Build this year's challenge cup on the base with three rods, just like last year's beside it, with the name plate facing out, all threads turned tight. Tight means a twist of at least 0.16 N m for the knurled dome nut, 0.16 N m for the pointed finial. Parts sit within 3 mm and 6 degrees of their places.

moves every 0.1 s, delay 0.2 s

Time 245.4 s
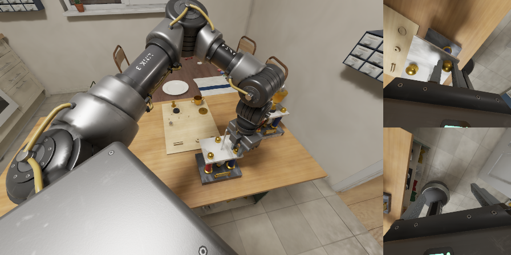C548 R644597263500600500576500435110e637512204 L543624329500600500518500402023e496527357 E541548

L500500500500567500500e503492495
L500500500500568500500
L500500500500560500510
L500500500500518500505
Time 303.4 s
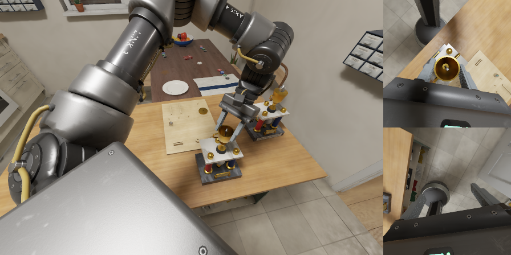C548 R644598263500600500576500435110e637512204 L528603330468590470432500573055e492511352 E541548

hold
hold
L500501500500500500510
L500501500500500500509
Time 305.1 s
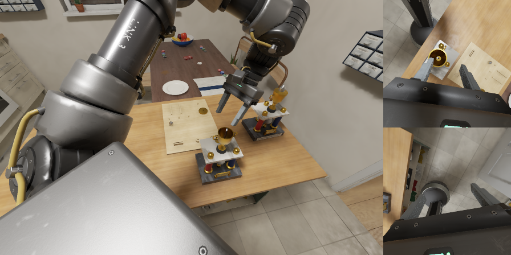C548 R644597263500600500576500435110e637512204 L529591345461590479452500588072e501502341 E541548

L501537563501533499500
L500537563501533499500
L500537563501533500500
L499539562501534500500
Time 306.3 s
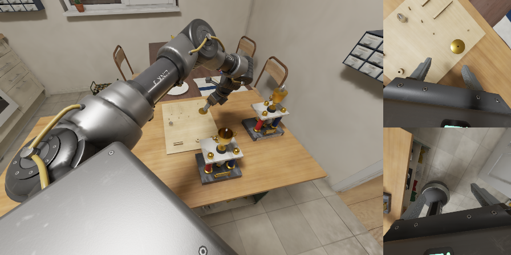C548 R644597263500600500576500435110e637511204 L523637412474590534580501560074e495544361 E541548

L489527531501525499500e469525513
Re500501500 L494515519501515499500e480516507
L497508508501507499500
hold
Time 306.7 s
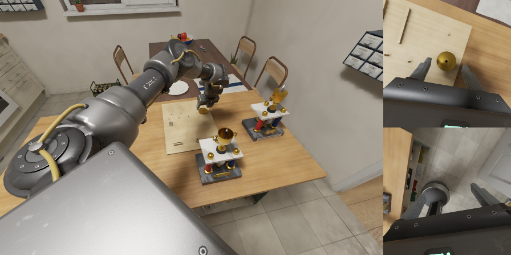C548 R644597263500600500576500435110e637512204 L518649427490590542597500523074e484555366 E541548

hold
L500500500
L500501500
L500507500
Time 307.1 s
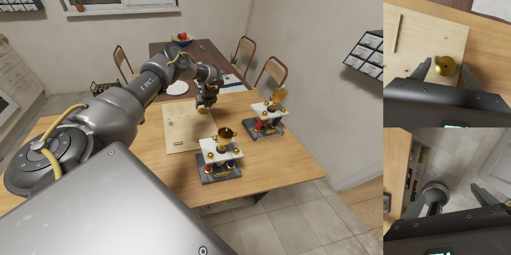C548 R644597263500600500576500435110e637512204 L518650428492590543598500520074e482555367 E541548

L500514499e500516500
L500517499e499521500
L499515500
L500510500
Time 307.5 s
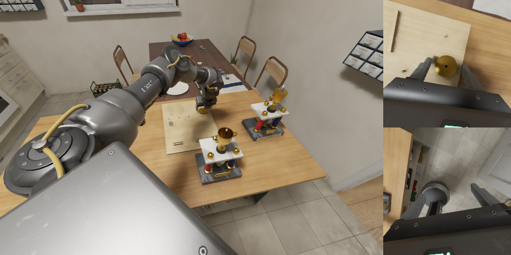C548 R644597263500600500576500435110e637512204 L518655428491590543598500520074e482560367 E541548

L500504500
hold
L500499500500500500493
L500500500
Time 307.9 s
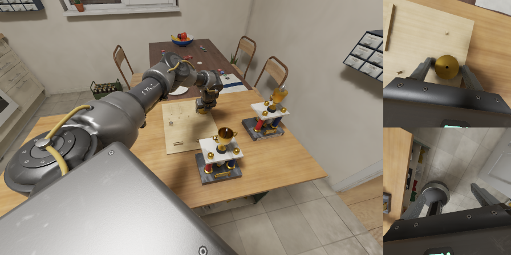C548 R644597263500600500576500435110e637512204 L518657428492590543598500520074e482562367 E541548

hold
hold
L500499500500500500493
hold
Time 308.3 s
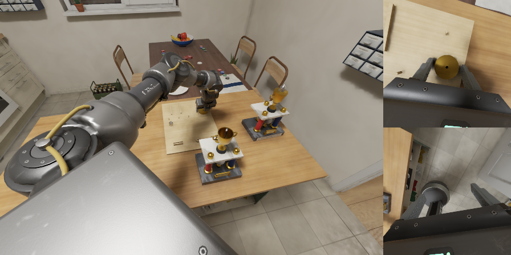C548 R644597263500600500576500435110e637512204 L518657428491590543598500520060e483562366 E541548

L500500500500500500493
hold
L499500500500500500493
hold
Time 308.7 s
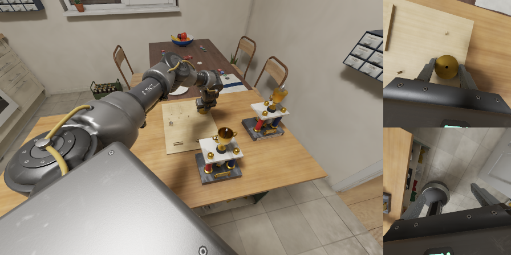C548 R644597263500600500576500435110e637512204 L518657428491590543598500520055e483562366 E541548

hold
L500500500
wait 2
L500492500
L500482499e491491503
L501466495e485480505
L501456487
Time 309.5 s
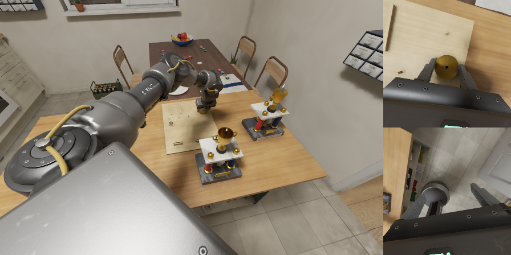C548 R644597263500600500576500435110e637512204 L518655428491590543598500520055e481560367 E541548

L503451473
L505454457
L507458445e490463500
L508460439e496463497
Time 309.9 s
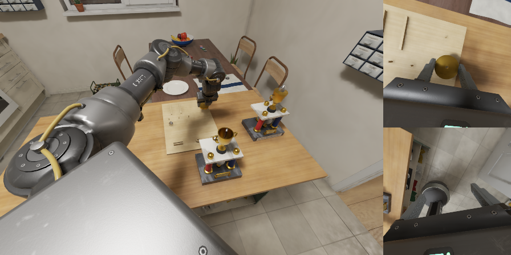C548 R644597263500600500576500435110e637512204 L519637419492590543598499520055e474549369 E541548

L507461437e506456492
L508462435e514449486
L507461435e521443480
L506462435e523446476
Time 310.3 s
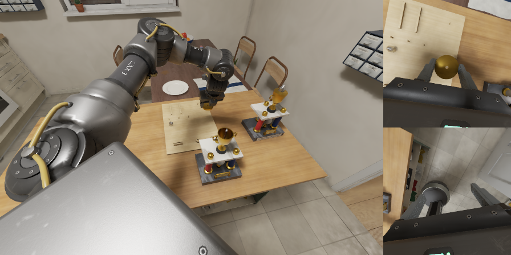C548 R644598263500600500576500435110e637512204 L522622395492590544598499520055e475532366 E541548

L506462435e525445470
L506463436e525448466
L507462436e526446459
L507462436e523452459
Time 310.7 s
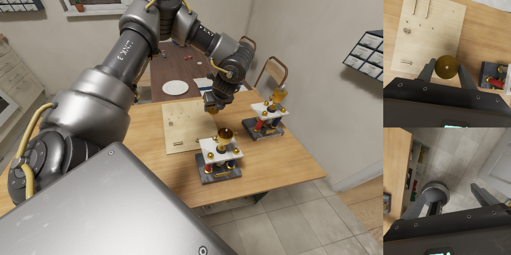C548 R644597263500600500576500435110e637512204 L524609374492590544598499520055e483511356 E541548

L507461435e521453455
L506463436e518454450
L505471443e516463453
L504482453e514477464
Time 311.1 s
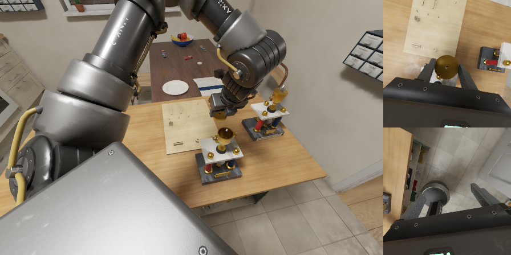C548 R644598263500600500576500435110e637512204 L528593347492590544598499520055e491493339 E541548

L503495470
L502504485
L500506495
hold
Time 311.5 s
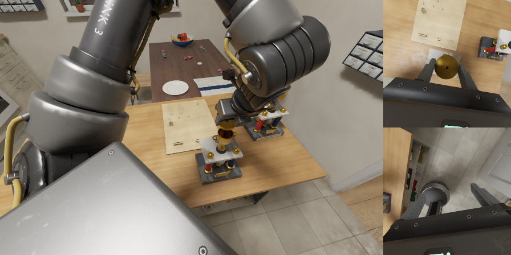C548 R644598263500600500576500435110e637512205 L529589334492590543598499520055e496487330 E541548

L500500499
hold
hold
hold
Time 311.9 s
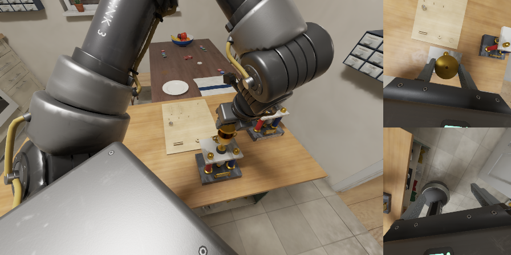C548 R644598263500600500576500435110e637512204 L529590333492590543598500520055e496487329 E541548

hold
L500502500
L499503500
L499505500
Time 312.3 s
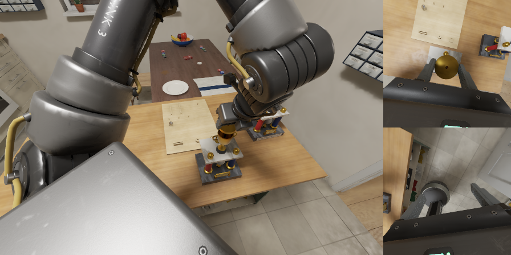C548 R644598263500600500576500435110e637512204 L529590333492590543598500520055e497488329 E541548

L500505500
L500506500
L500506500
L500506500
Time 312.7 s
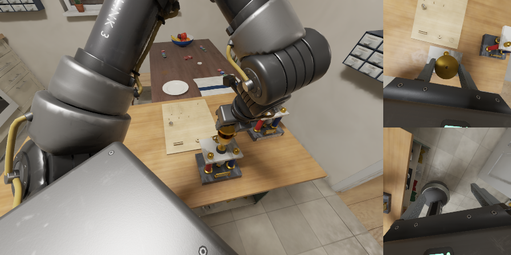C548 R644598263500600500576500435110e637512204 L529592333491590543598500520055e498489330 E541548

L500506500
L500506500
L500506500
L500506500
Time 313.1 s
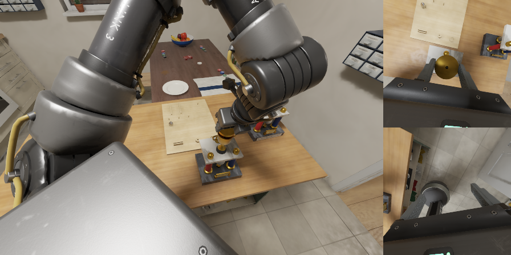C548 R644598263500600500576500435110e637512204 L529594333491590543598500520055e499491331 E541548

L500506500
L499505499
L499504499
hold
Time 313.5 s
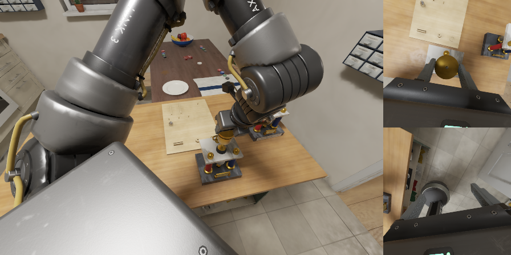C548 R644598263500600500576500435110e637512204 L529597333491590543598500520055e501492331 E541548

L500501500
hold
hold
L500501500500500500511
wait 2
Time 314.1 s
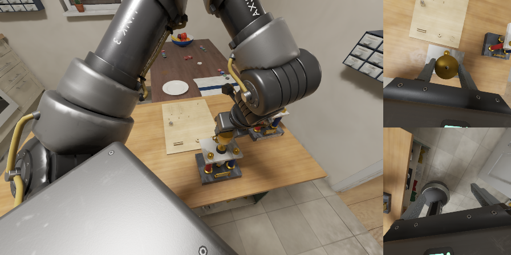C548 R644598263500600500576500435110e637512204 L529598333491590543598500520054e501493332 E541548

hold
L500495500
L499488500
L496484504499500500500
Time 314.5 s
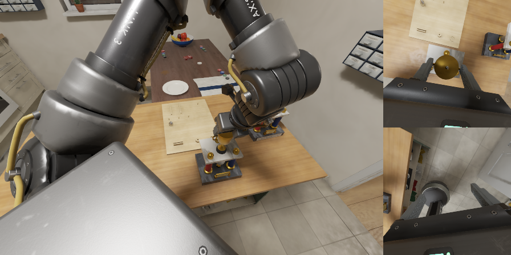C548 R644598263500600500576500435110e637512204 L529598333491590543598500520065e501493331 E541548

L489486511498500500500
L480498522496500499493e466499522
L470515533493500498500e459513536
L463530540492500498493
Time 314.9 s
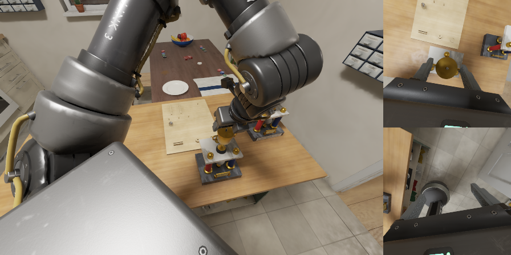C548 R644598263500600500576500435110e637512205 L525593337492591541598500520062e492490335 E541548

L460538544491500498493
L459541544491500498493e441547552
L460540543492500498493e436552546
L460540543492500498493e435553536
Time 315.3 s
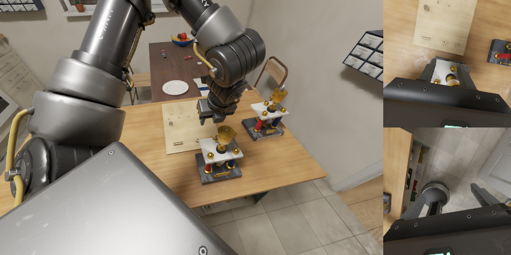C548 R644597263500600500576500435110e637512204 L513604351494595531598500520048e472502354 E541548

L460540543492500498495e432555528
L459540544492500498500e434554519
L460539544492500498500e439553511
L460539544492500499500e448548505
